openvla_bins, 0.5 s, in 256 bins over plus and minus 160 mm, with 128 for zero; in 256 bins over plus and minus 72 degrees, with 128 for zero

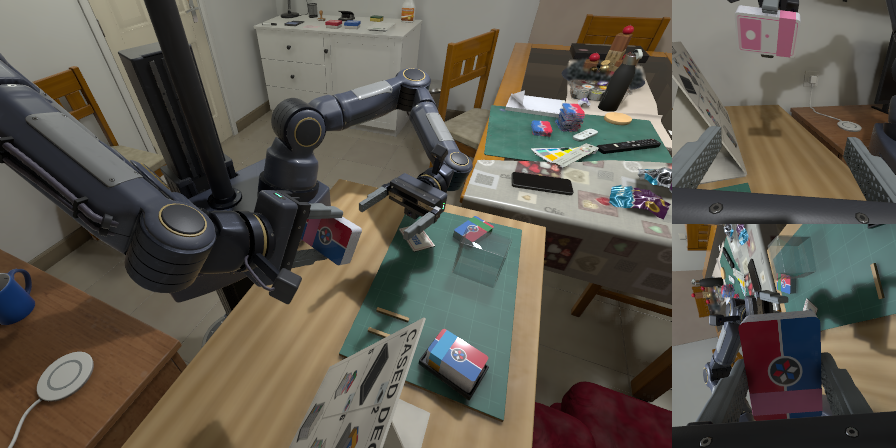R -15 14 506, 65 -4 76, -31 90 31, 57. L 96 -11 671, -74 48 -48, -67 -47 57, 104. Base. Camera 647, -5 -74 -67

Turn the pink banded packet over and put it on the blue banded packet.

215 163 126 83 98 161 102 130 127 129 128 128 128 242 128 128 128
